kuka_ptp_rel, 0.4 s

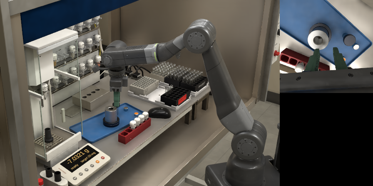R joints 35 36 67 0 77 -17, 477 -372 100, 0 0 -100, -32 -95 0, 30. Torso joints 420. Camera 854 1290 1015, -24 -86 -46, -96 27 1

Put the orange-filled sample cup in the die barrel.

PTP_REL {A1 7.08, A2 -3.61, A3 8.38, A4 0.00, A5 -4.72, A6 -7.10}
